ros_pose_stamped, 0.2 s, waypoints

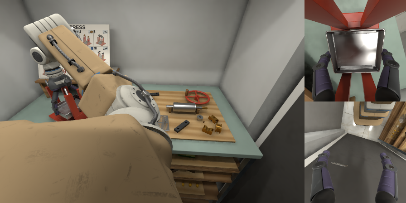R 346 -216 298, 0 0 -100, 0 100 0, 126, tips 0 -74 146, 0 74 147. L -258 669 82, 11 -9 -99, -64 -77 0, 125, tips 0 74 146, 0 -68 147. Base. Head 80 36. Camera 43 89 478, 14 79 -59, 99 -17 0
right_pose: {position: {x: 0.3459, y: -0.2156, z: 0.2981}, orientation: {x: 0.000, y: -1.000, z: -0.001, w: 0.000}}
right_gripper: {position: 0.1261}
right_thumb: {thumb_x: 0.0000, thumb_y: -0.0744, thumb_z: 0.1461}
right_index: {index_x: 0.0000, index_y: 0.0736, index_z: 0.1467}
left_pose: {position: {x: -0.2577, y: 0.6687, z: 0.0817}, orientation: {x: 0.937, y: -0.342, z: 0.069, w: 0.023}}
left_gripper: {position: 0.1252}
left_thumb: {thumb_x: 0.0000, thumb_y: 0.0738, thumb_z: 0.1460}
left_index: {index_x: 0.0000, index_y: -0.0680, index_z: 0.1474}
base: {forward: 0.0000, left: 0.0000, turn_left: 0.000}
head: {pan: 1.399, tilt: 0.632}

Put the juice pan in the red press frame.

right_pose: {position: {x: 0.3460, y: -0.2156, z: 0.2980}, orientation: {x: 0.000, y: -1.000, z: -0.001, w: 0.000}}
left_pose: {position: {x: -0.2578, y: 0.6689, z: 0.0682}, orientation: {x: 0.937, y: -0.342, z: 0.067, w: 0.023}}
left_gripper: {position: 0.1100}
left_thumb: {thumb_x: 0.0000, thumb_y: 0.0494, thumb_z: 0.1521}
left_index: {index_x: 0.0000, index_y: -0.0273, index_z: 0.1503}
